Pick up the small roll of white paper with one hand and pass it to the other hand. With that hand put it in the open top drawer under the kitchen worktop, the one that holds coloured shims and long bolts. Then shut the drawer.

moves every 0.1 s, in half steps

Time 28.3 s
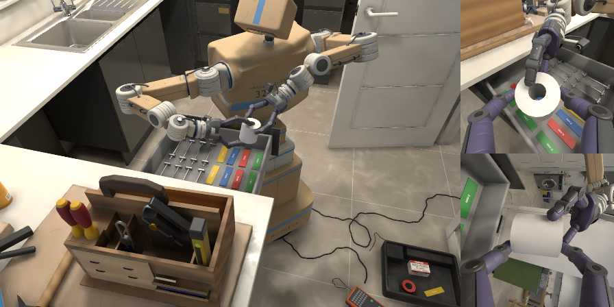C544 R502689465594529519528404510066t500457646i500539647e398672499 L508684470426549454448500585058t500538646i500463647e611644526

Rt500494500i500508500
Rt500496500
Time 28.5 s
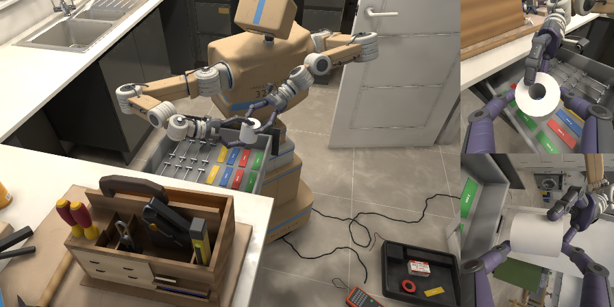C544 R502689465594529519528404510072t500454646i500543647e398672499 L508684470426549454448500585058t500538646i500464647e611644526

Rt500499500i500504500
R498496502t500495500i500506500
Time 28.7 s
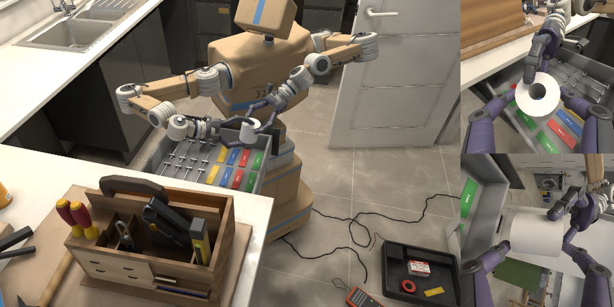C544 R502689465594529519528404510078t500452646i500546647e398672499 L508684470426549454448501585057t500538646i500464647e611644526

R476490499t500494500i500507500
R450482493
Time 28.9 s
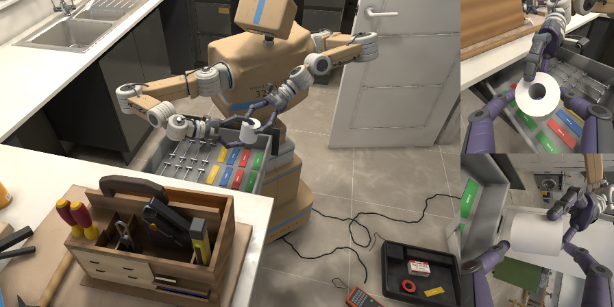C544 R500688464594529519528404511085t500448646i500550647e398672500 L508684470426549454448500585057t500538646i500464647e611644526

R424474488
R406470484 L500500504
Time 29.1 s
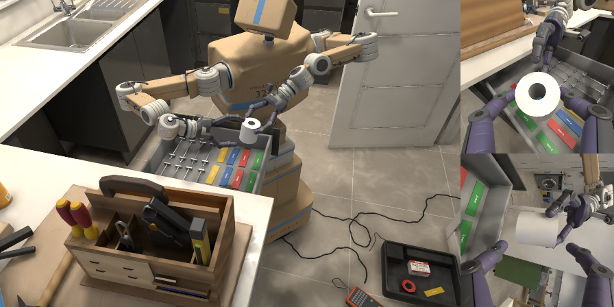C544 R492686463594529519528404510090t500447646i500553647e397671504 L508684470426549454448501585057t500538646i500464647e611644526

R400472485e495488524 L494516510502502498500
R402476489 L488536516504506494500e484506492
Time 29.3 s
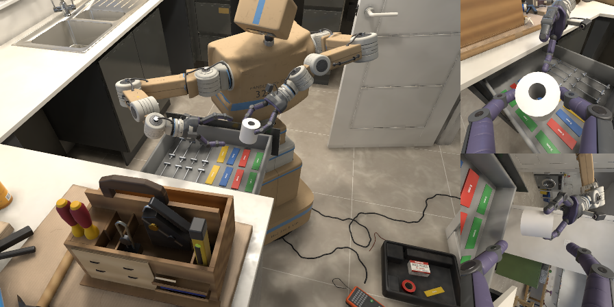C544 R482683461594529518528404510090t500446646i500553647e396670508 L508686471426549455448500586057t500538646i500464647e611644526

R422480492 L481558525506512490500
R448484497 L475572529506514488500
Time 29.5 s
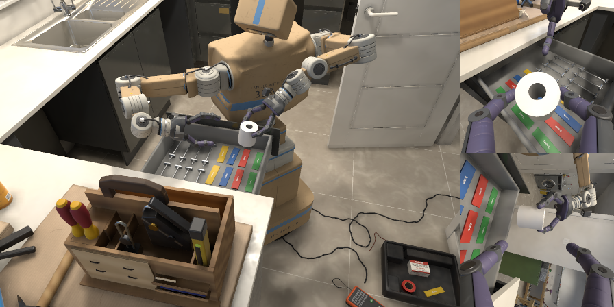C544 R473682460594529518528404510090t500446646i500553647e396667510 L506691473426553459452500588057t500538646i500464647e608645525

R474490501 L475582529508512488500
L477582525506510488500
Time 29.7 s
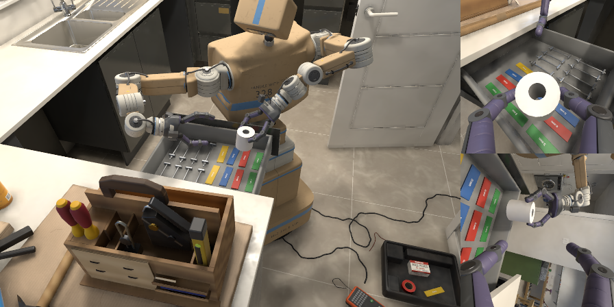C544 R470681460594529519528404510090t500446646i500553647e396665510 L503698475426556462455500589057t500538646i500464647e605648523

L480578519504508490500
L484574514504506494500
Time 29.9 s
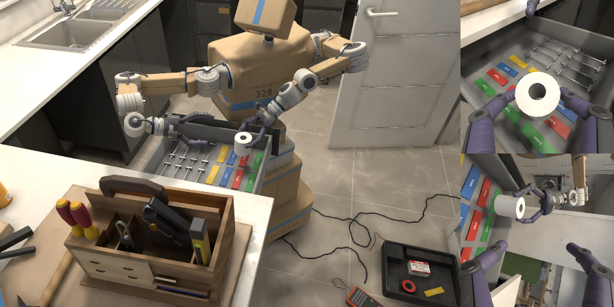C544 R469681460594529519528404510090t500446646i500553647e396665510 L501709478427560467459500591057t500538646i500464647e602652521

L490564510502504496500
L494552506
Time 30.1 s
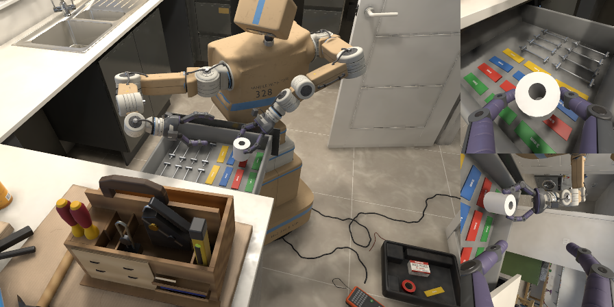C544 R469681460594529519528404510090t500446646i500553647e396665510 L499715478428561468460500592057t500538646i500464647e600656520

L498540504
L500532504
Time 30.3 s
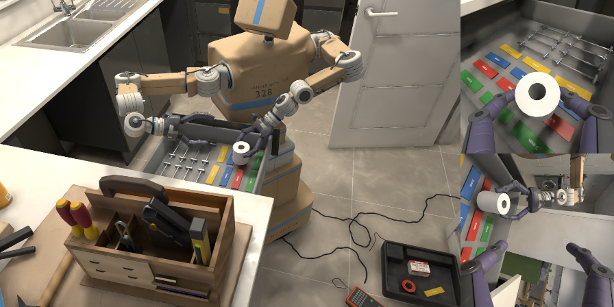C544 R469681460594529519528405510090t500446646i500553647e396665510 L499721479428562469460500592057t500538646i500464647e599659519

L500518504
hold
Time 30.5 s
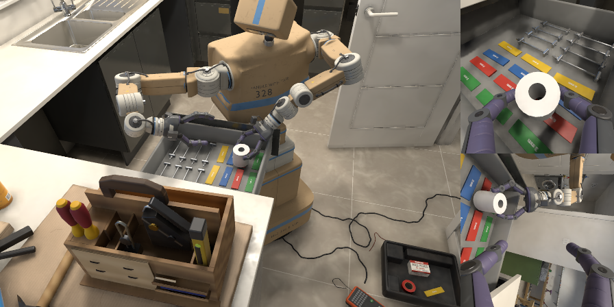C544 R469681460594529519528405510090t500446646i500553647e396665510 L499724479428562469460500592057t500538646i500464647e599661519

hold
L502496502
hold
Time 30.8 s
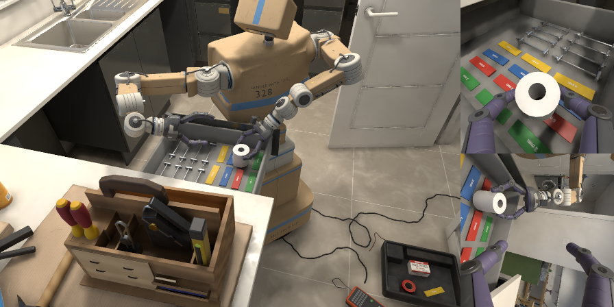C544 R469681460594529519528404510090t500446646i500553647e396665510 L499724479428562469460500592057t500538646i500464647e599661519

hold
L500498502
L500502502
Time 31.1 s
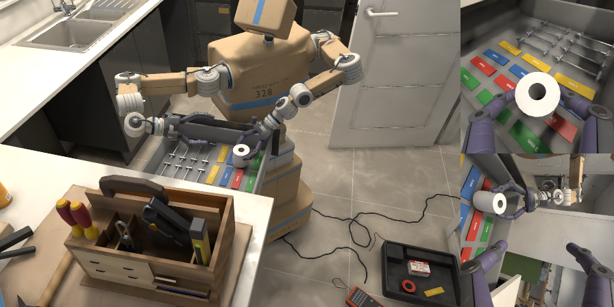C544 R469681460594529519528404510090t500446646i500553647e396665510 L499724479428562469460500592057t500538646i500464647e599661519

L500506504
L502506504
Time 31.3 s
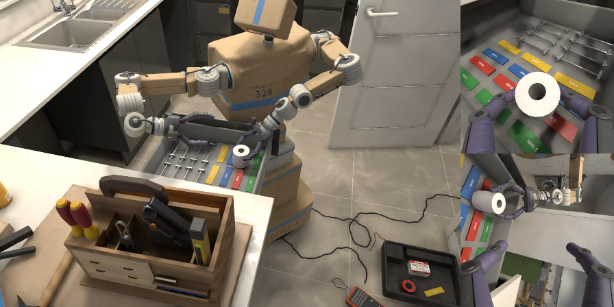C544 R469681460594529519528404510090t500446646i500553647e396665510 L499725479428562469460500592057t500538646i500464647e599661519

L502506502
L502506502
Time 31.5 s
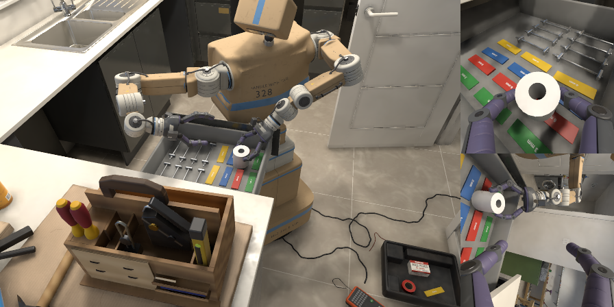C544 R469681460594529519528404510090t500446646i500553647e396665510 L499726479428562469460500592057t500538646i500464647e599662519

L500498502
L500494502
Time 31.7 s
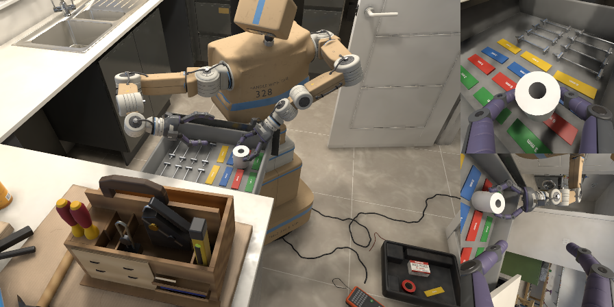C544 R469681460594529519528404510090t500446646i500553647e396665510 L499726479428562469460500592057t500538646i500464647e599662519

hold
hold
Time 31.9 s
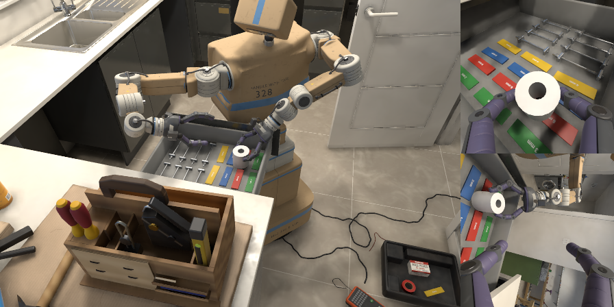C544 R469681460594529519528404510090t500446646i500553647e396665510 L499726479428562469460500592057t500538646i500464647e599662519

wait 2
R500498504t500502500 Li500513498
R490500508500504504500t500514500i500489500 Lt500496499i500506499
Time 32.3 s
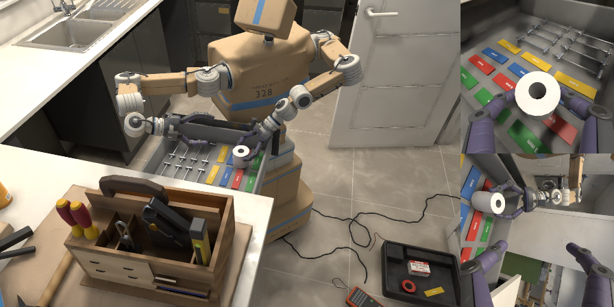C544 R469681460594529519528404510090t500447646i500553647e396665510 L499726479428562469460500592057t500538646i500464647e599662519

R480504513500506510500t500513500 L504492504t500501500i500499500
R468510519500510514500i500489500 L510472508t500502500i500498500
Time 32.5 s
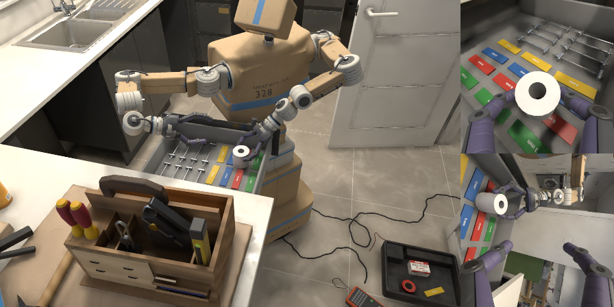C544 R468681461593531517530405510077t500454646i500548647e396663512 L499726479428562469460500592058t500538646i500464647e599662519

R461514523500512516500i500489500 L520448511500502500500t500498500i500503500
R453514525501514520500t500502500i500488500 L528424515502504498500t500493499i500509499
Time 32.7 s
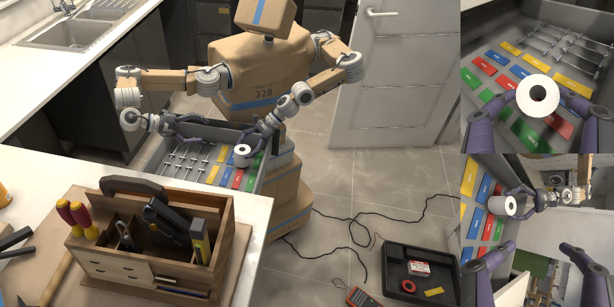C544 R463684463592537513536407508064t500459646i500540647e395660517 L501721479428562469461500592060t500539646i500463647e601658520

R449516525501514522500t500505500i500488500 L537412519502506496500t500490499i500515498
R449518525501514522500t500511500i500487500 L549418533502512494500t500489498i500515497
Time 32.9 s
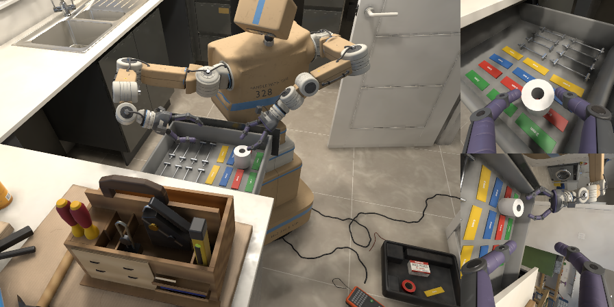C544 R457686465589544508544410505055t500461646i500533647e396656522 L504712481428563471462500593047t500533645i500470646e605651522

R451516523501514522500t500512500i500487500 L559434548502516492500t500497501i500503501
R468508517500508516500t500512500i500487500 L543462539502514494500t500490501i500509502
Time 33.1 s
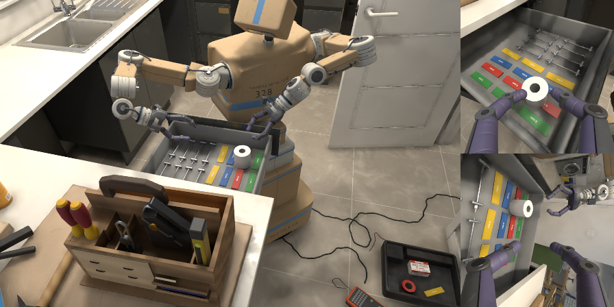C544 R453687467587549505549413503043t500467646i500527647e397651527 L509706484428564473466501594035t500528645i500477645e611645526

R488502508t500513500i500494500 L518486518t500490501i500508502
Rt500512500i500494500 Lt500488500i500505500
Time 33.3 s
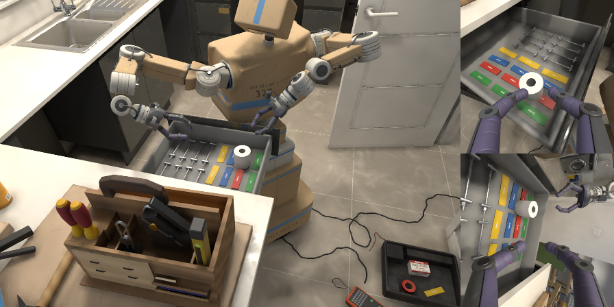C544 R450688468585553503553415502026t500477646i500519647e398649528 L513703488428566477470501595025t500522646i500481647e613644527

R500498500500500500500t500503499i500493498 Lt500495500i500504500
Rt500501500i500497500 Li500504499
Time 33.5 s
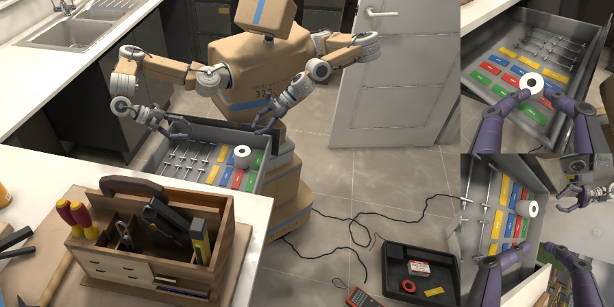C544 R450689468585553503553415502018t500483646i500517647e398649528 L513703487428566477470501595018t500517646i500483647e613644527

Rt500502500i500499500 Lt500499500i500502500
R494500508500502504500 L514496516500502498500
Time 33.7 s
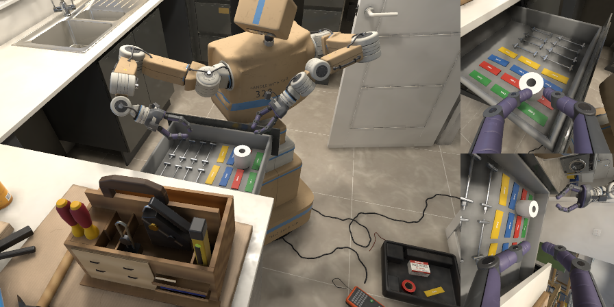C544 R450689468585553503553415502016t500482646i500515647e398649528 L513703488428566477470501595015t500517646i500485646e613644527

R480506513500506508500 L533498535500508498500
R468510519500510514500 L556498557500512496500
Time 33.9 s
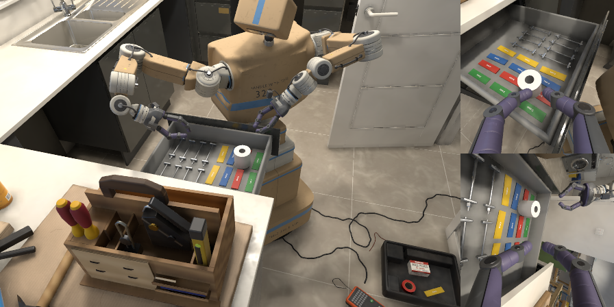C544 R448689469583555501555417500014t500484646i500515647e399647529 L516703491428567479472501596014t500516646i500485647e616643528

R457514523500514518500 L572498574502516494500
R451516525501514522500 L578498582504518492500
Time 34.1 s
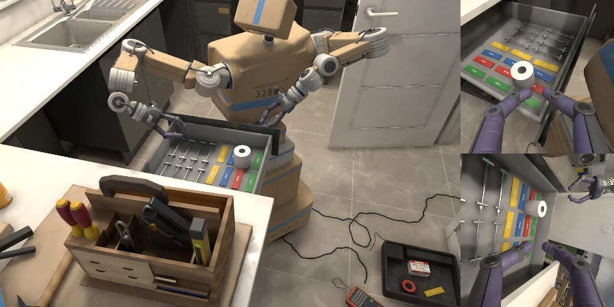C544 R444691471580560497560420497014t500485646i500515647e400644533 L523703498429568483477501597014t500516646i500485647e623642533

R445518525501516524500e515476528 L578502580504520492500
R443520528501518524500e513484528 L560520564502518494500
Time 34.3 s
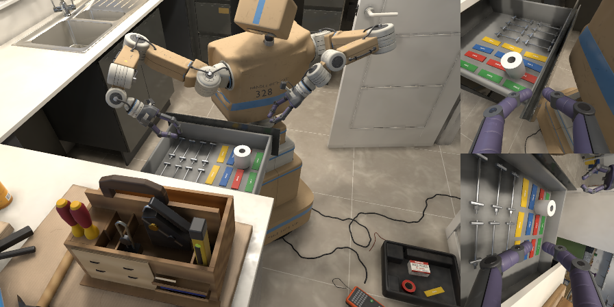C544 R438694473574567493566425493014t500485646i500515647e402641536 L531704506429570488484501599014t500516646i500485647e630641538

R443522528501518524500e515484530 L533542539502514494500
R443522526501516524500e515488528 L506554514e494516486
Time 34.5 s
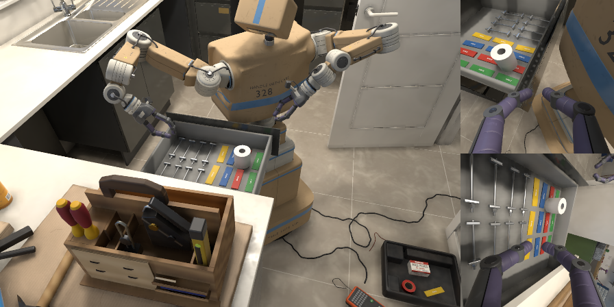C544 R432696476568572489572431489014t500485646i500515647e404640540 L535708511430571492489501599014t500516646i500485647e634643539

R445520525501516524500e503508524 L492552494502504498500e467486481
R449518525501514524500e493526520 L489532480e460472483
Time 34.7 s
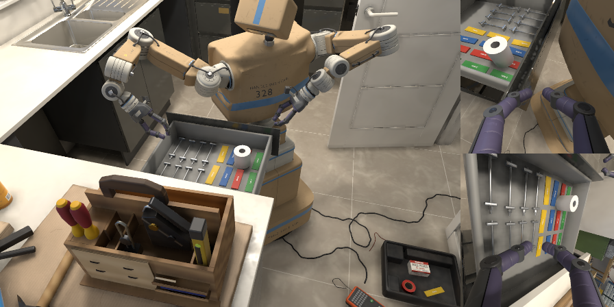C544 R427698478563577486575436485014t500485646i500515647e404640543 L535712511431572493490500600014t500516646i500485647e631643537

R453516523501514522500e490532516 L491510470e466480487
R466512515500510516500e492524508 L491500462498494502500e478498487
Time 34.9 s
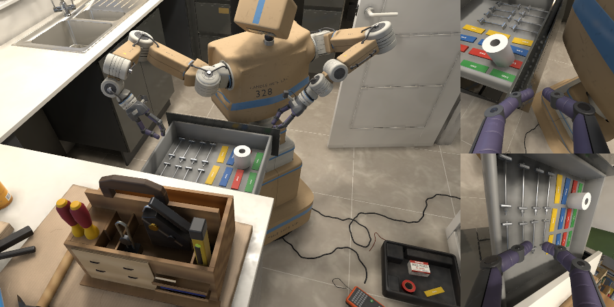C544 R420701481554582482580443480014t500485646i500515647e404644545 L533715507431572494491500600011t500516646i500488646e627640536

R478508509502506510500e496512500 L487498448498490504500
R488504504502504506500 L480498432496484508500i500495501
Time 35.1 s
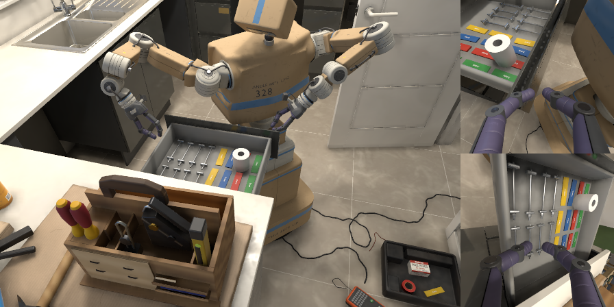C544 R418702481551584481581446478014t500485646i500515647e403646545 L532715504430571492489500599010t500516646i500489646e625641534

L476498415494478512500
R500496502500500502500 L471498403494474514500i500493502
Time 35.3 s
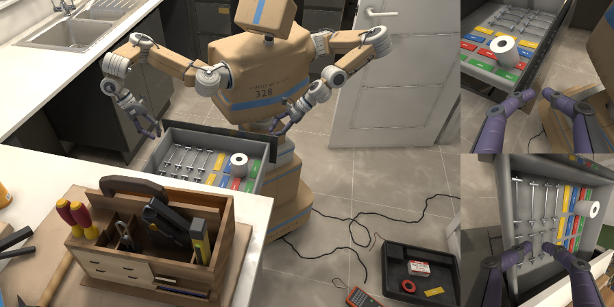C544 R417703482549585481582447477014t500485646i500515647e403646546 L529715494428568485481501598010t500516646i500490645e623644532

L471498397494472514500i500492502
L471498401494472514500i500491502
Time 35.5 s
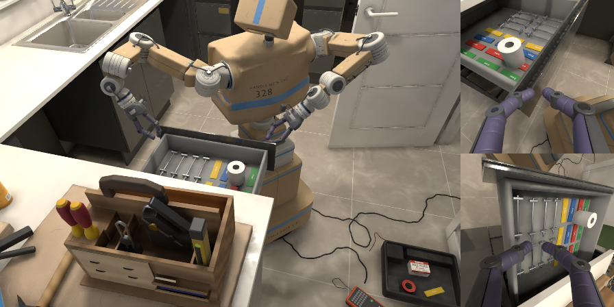C544 R417703481549585481582448477014t500485646i500515647e403645545 L526716483427564477472502596011t500516646i500488646e620648528

L471498403494472514500i500491502
L471498405494474514500
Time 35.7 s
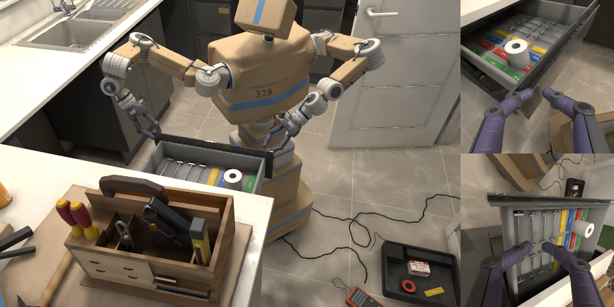C544 R417703481549585481582448477014t500485646i500515647e403645546 L522716472426560469462501593013t500516646i500486646e617652525

L472498407494474512500i500493502
L474498413494476512500
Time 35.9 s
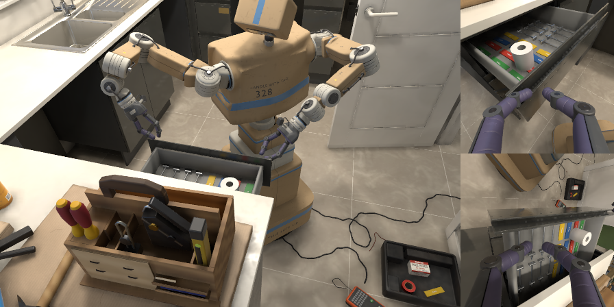C544 R417703481549585481582448477014t500485646i500515647e403645546 L519716462427557462454501589015t500516646i500484647e612656523

R500498502 L476498425494478510500
L483498444494484508500
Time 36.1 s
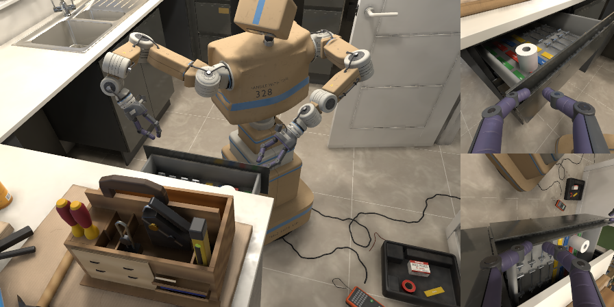C544 R417703481549585481582448477014t500485646i500515647e403645546 L517716453428553456448500585018t500516646i500481648e607660521

L487498458496486506500i500502499
L493498478498492504500i500504499
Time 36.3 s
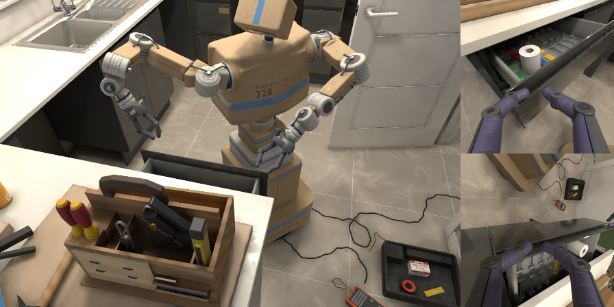C544 R417703481549585481582448477014t500485646i500515647e403645546 L515716449429551452445500583019t500516646i500480648e604662520

hold
L500496502i500503499
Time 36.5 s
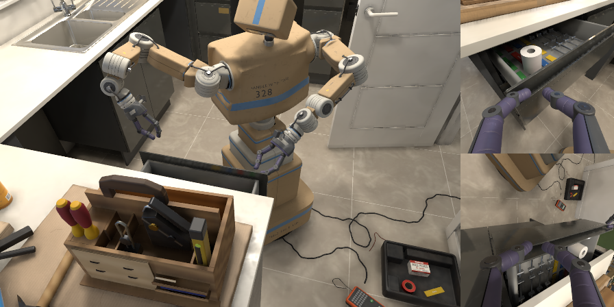C544 R417703481549585481582448477014t500485646i500515647e403645546 L515716447429550450442500582016t500516646i500484647e604663519

hold
hold
hold
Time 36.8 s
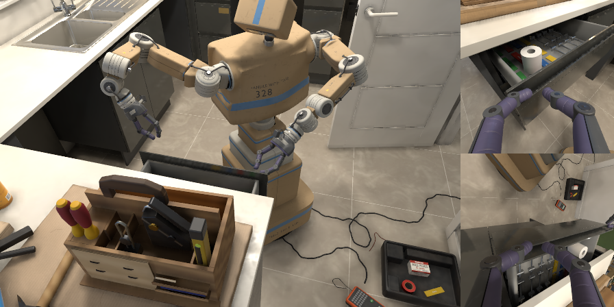C544 R417703481549585481582448477014t500485646i500515647e403645546 L515716447429550450442500582015t500516646i500485646e604663519

R500522504 L506490516t500509500i500491500
R500552504 L515484532t500521500i500479500
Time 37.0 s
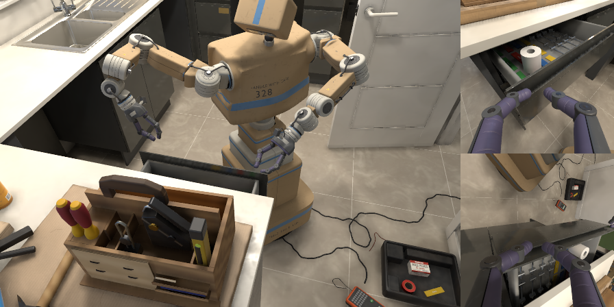C544 R417706482549585481582448477014t500485646i500515647e403646546 L515715449429550450442500582024t500521646i500481646e604662520

R500580500e490530504 L525476545t500530500i500469500
R500594496e492520498 L533472551t500528500i500470500
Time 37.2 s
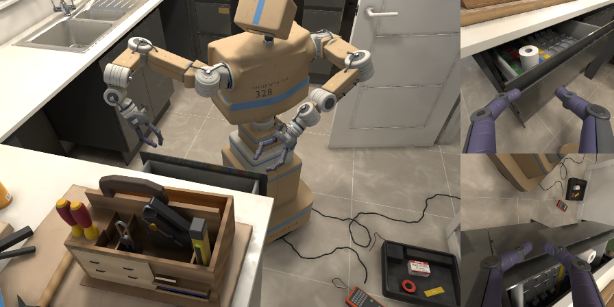C544 R417715481549585481582447477014t500485646i500515647e402650546 L518712453429550450442500582063t500541647i500462647e609660521

R498580488498502502500e492516488 L545466551502498498500
R493558478e487520480 L555464549504498496500
